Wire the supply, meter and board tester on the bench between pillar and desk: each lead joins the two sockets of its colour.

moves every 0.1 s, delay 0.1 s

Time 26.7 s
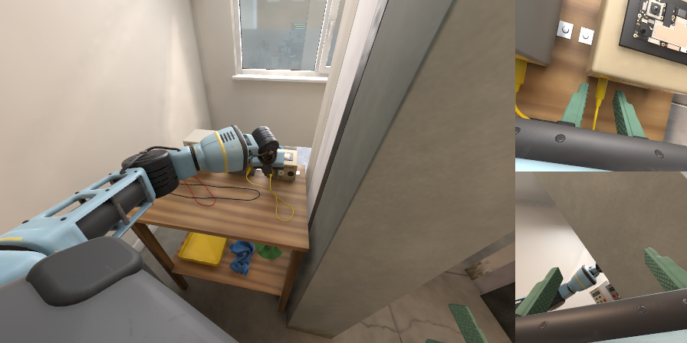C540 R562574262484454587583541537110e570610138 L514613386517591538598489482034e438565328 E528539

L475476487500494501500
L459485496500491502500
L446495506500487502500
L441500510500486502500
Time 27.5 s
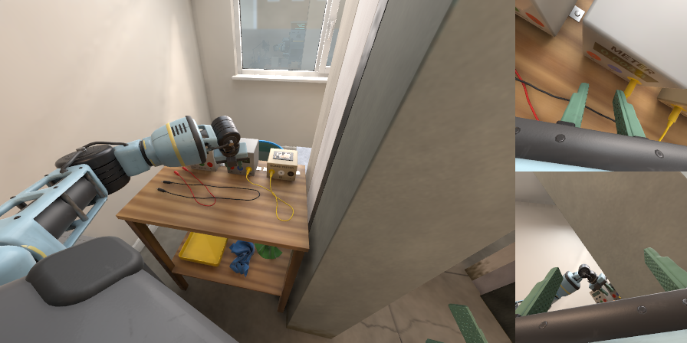C540 R562574262484454587583541537110e570610138 L473606388499591542599494515034e411560324 E528539

L439500510501485503500
L440500510501486502500
L440500510501486502500
L441500509501485502500
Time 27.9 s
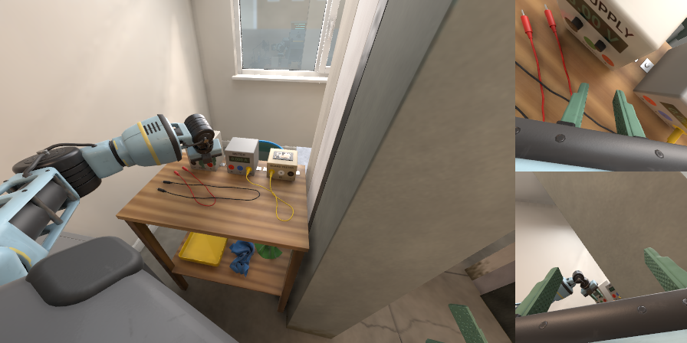C540 R562574262484454587583541537110e570610138 L446606393487590542593497537034e398558319 E528539

L441501509501485502500
L445505509500488502500
L450510508500490502500
L459516506501492502500
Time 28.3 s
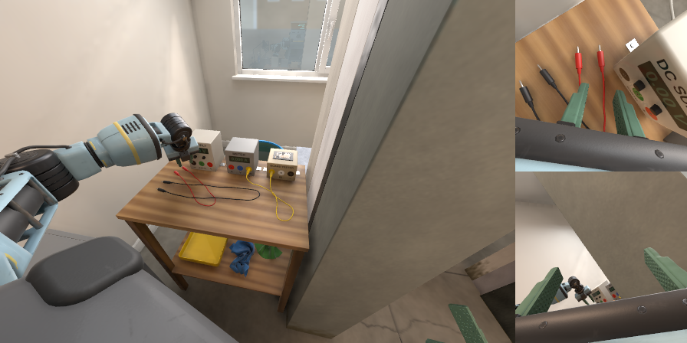C540 R562574262484454587583541537110e570610138 L421607397476589538584499555034e390556314 E528539

L466520505501494501500
L477517504500496501500
L485511502
L494506501
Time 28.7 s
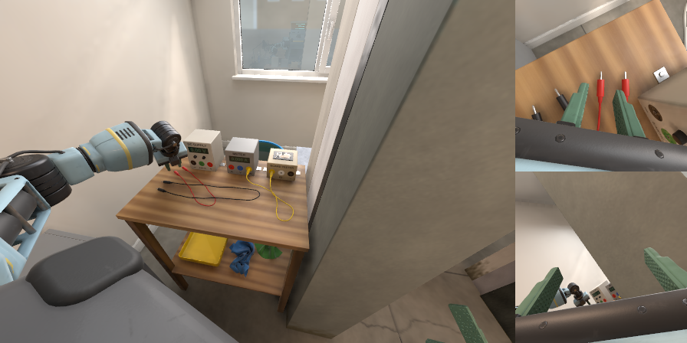C540 R562574262484454587583541537110e570610138 L408614399471588537579500562034e387558312 E528539

hold
hold
hold
hold
L501505501500501500497
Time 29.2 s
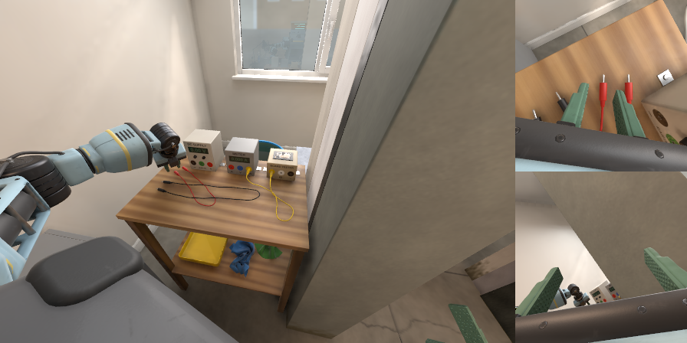C540 R562574262484454587583541537110e570610138 L407615399471588537579500562034e387558312 E528539

L503512502500502500500
L503517503500502500500
L502517502500502500500
L501514501
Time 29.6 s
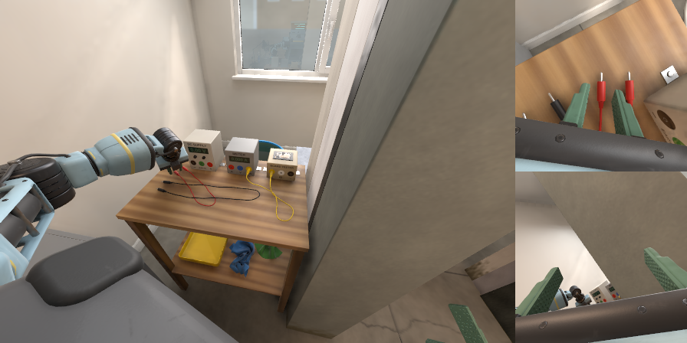C540 R562574262484454587583541537110e570610138 L408621400472588537580500560031e388560312 E528539

L500510500
L500505500
hold
hold
L500502500500500500469
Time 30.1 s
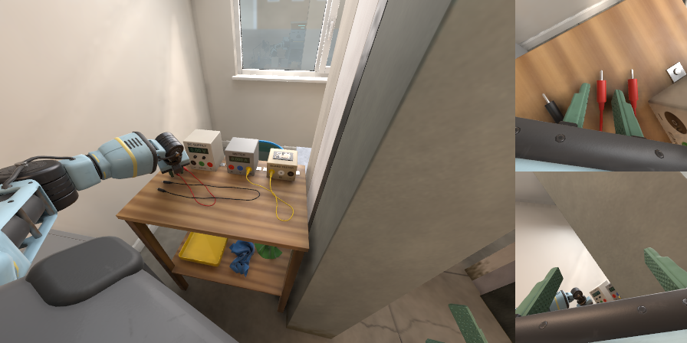C540 R562574262484454587583541537110e570610138 L408624400472588538581500559031e389561313 E528539

hold
hold
hold
hold
